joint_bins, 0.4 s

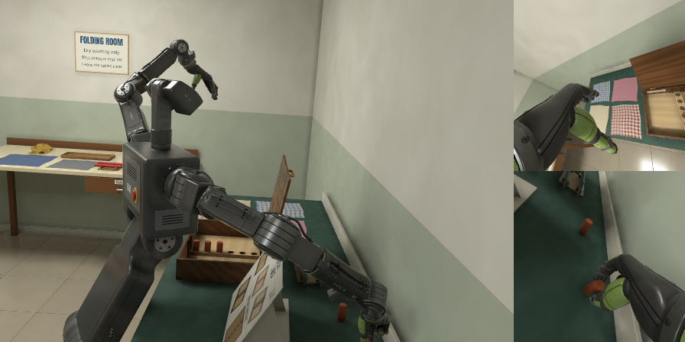R joints 76 75 -112 62 152 -43 -85, 445 -536 51, 1 0 -100, 79 61 1, 26, tips 15 26 124, 24 66 125, 6 68 125, -10 41 66, -21 39 59. L joints 9 126 27 70 122 -95 -1, 346 475 636, 0 0 -100, -100 0 0, 96, tips 15 12 123, 21 -106 124, 4 -106 125, -13 -107 122, -28 -104 102. Torso joints 474. Base. Camera -382 -1327 777, 48 85 -23, 88 -48 6

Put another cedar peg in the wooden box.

128 128 128 128 128 128 128 17 128 127 128 127 128 128 128 124 128 128 128 128 128 128 128 128 128 128 128 128 128 128 255 128 128 128 128 128 128 128 128 128 128 128 128 128 128 128 128 128 128 128
